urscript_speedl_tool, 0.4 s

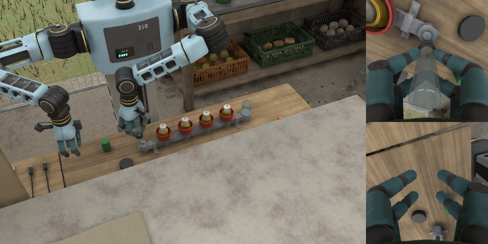R -405 893 783, 0 100 0, -11 0 99, 28, tips 19 -22 131, 19 22 131, -19 22 131, -19 -22 131. L -200 893 866, 0 100 0, -68 0 -73, 15, tips 18 15 129, 19 -16 130, -19 -5 127, -19 4 126. Base. Camera 1783, -2 70 71, 100 3 0

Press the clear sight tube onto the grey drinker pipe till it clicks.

speedl(in_tool([0.000, 0.000, 0.000, 0.00, 0.00, 0.00]), a=5) # right
rq_move(191) # right
set_thumb([0.000, 0.000, 0.000]) # right
set_index([0.000, 0.000, 0.000]) # right
set_middle([0.000, 0.000, 0.000]) # right
set_ring([0.000, 0.000, 0.000]) # right
speedl(in_tool([0.032, 0.002, 0.015, 0.00, 0.00, 0.00]), a=5) # left
rq_move(255) # left
set_thumb([0.000, 0.000, 0.000]) # left
set_index([-0.001, 0.002, -0.003]) # left
set_middle([0.000, 0.000, 0.000]) # left
set_ring([0.000, 0.000, 0.000]) # left
set_base([0.000, 0.000, 0.000])
